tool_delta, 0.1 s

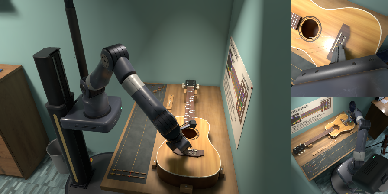R 138 709 674, 40 89 24, 52 0 -86, 1. Base. Camera 816, -2 54 84, 100 4 0

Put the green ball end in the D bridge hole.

R497500506500500500499 B500500500
